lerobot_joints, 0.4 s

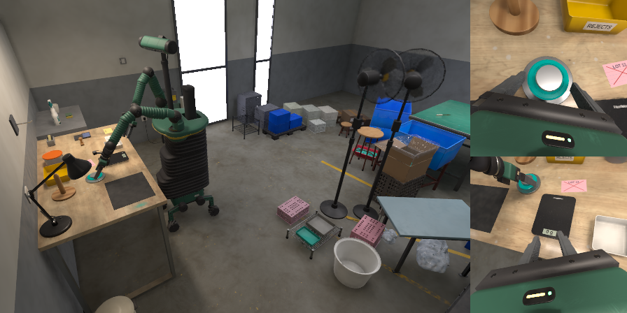R joints -45 13 -21 140 145 9 34, 445 -10 1056, 51 27 -82, 47 -88 1, 43. L joints 3 63 -6 75 62 16 107, 732 231 921, 56 -11 -82, -20 -98 0, 110. Torso joints 731. Base. Camera 623 2166 2080, -42 -74 -53, -87 50 0
{"right_j1.pos": -44.9, "right_j2.pos": 12.7, "right_j3.pos": -20.8, "right_j4.pos": 140.2, "right_j5.pos": 145.0, "right_j6.pos": 9.4, "right_j7.pos": 34.1, "right_grip.pos": 39, "left_j1.pos": 3.2, "left_j2.pos": 62.6, "left_j3.pos": -5.8, "left_j4.pos": 75.3, "left_j5.pos": 62.3, "left_j6.pos": 15.9, "left_j7.pos": 107.3, "left_grip.pos": 100, "t1.pos": 730.5, "forward.pos": 0.0, "left.pos": 0.0, "turn_left.pos": 0.0}

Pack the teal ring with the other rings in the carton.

{"right_j1.pos": -45.0, "right_j2.pos": 12.6, "right_j3.pos": -20.9, "right_j4.pos": 140.3, "right_j5.pos": 145.1, "right_j6.pos": 9.4, "right_j7.pos": 34.0, "right_grip.pos": 39, "left_j1.pos": 1.2, "left_j2.pos": 67.1, "left_j3.pos": -9.0, "left_j4.pos": 68.8, "left_j5.pos": 61.2, "left_j6.pos": 18.2, "left_j7.pos": 111.8, "left_grip.pos": 100, "t1.pos": 730.6, "forward.pos": 0.0, "left.pos": 0.0, "turn_left.pos": 0.0}
